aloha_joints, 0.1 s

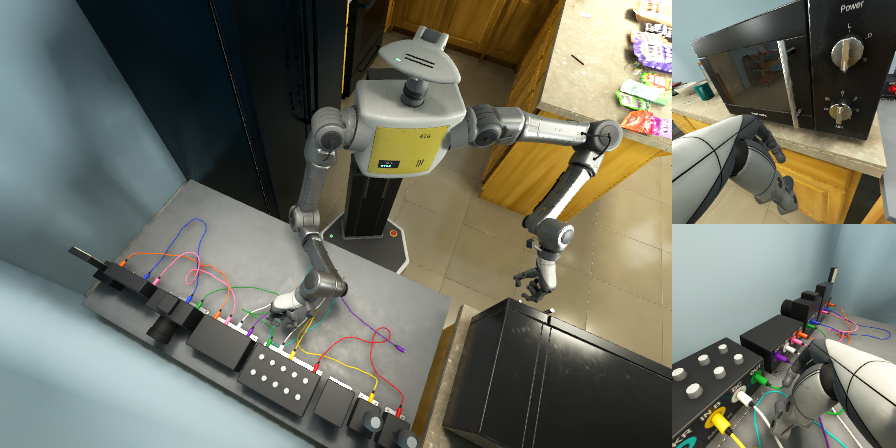R joints 11 16 -11 104 -26 -104 118, 572 -413 98, 48 -8 -88, -24 -97 -4, 11, tips 17 32 122, 18 69 124, 7 48 82, -11 43 71. L joints 5 89 -41 126 23 -32 98, 513 403 162, 10 -36 -93, -97 -26 0, 10, tips 17 -32 123, 18 -70 124, 7 -47 81, -11 -43 71. Torso joints 827. Base. Camera 795 -294 1229, -47 7 -88, 7 100 4
[0.095, 1.559, -0.721, 2.204, 0.395, -0.561, 1.712, 0.10, 0.017, -0.032, 0.123, 0.018, -0.070, 0.124, 0.007, -0.047, 0.081, -0.011, -0.043, 0.071, 0.199, 0.277, -0.194, 1.821, -0.459, -1.819, 2.068, 0.10, 0.017, 0.032, 0.122, 0.018, 0.069, 0.124, 0.007, 0.048, 0.082, -0.011, 0.043, 0.071, 0.827, 0.000, 0.000, 0.000]

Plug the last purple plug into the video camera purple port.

[0.096, 1.560, -0.721, 2.205, 0.396, -0.562, 1.713, 0.10, 0.017, -0.031, 0.123, 0.017, -0.070, 0.124, 0.007, -0.047, 0.081, -0.011, -0.043, 0.071, 0.183, 0.260, -0.296, 1.882, -0.458, -1.774, 2.006, 0.10, 0.017, 0.032, 0.122, 0.018, 0.069, 0.124, 0.007, 0.048, 0.081, -0.011, 0.043, 0.071, 0.827, 0.000, 0.000, 0.000]
